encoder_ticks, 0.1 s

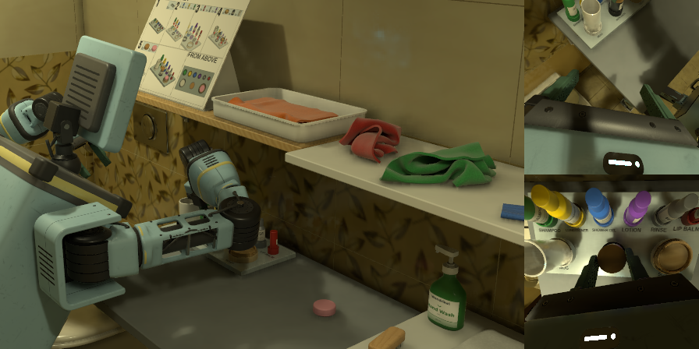R joints 125 16 -76 95 73 -96 62, 565 -9 83, 32 8 -94, 25 -97 1, 48. L joints 94 83 -14 140 119 -82 8, 353 256 206, 35 -51 -79, -82 -58 0, 110. Torso joints 265. Base. Camera -514 -1551 832, 60 74 -31, 78 -63 0
3472,2225,1182,3130,2882,961,2758,48,3119,2990,1885,3636,3401,1111,2139,110,265,0,0,2048

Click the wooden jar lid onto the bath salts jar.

3471,2223,1181,3126,2884,959,2755,38,3122,2987,1884,3635,3401,1108,2140,110,265,0,0,2048
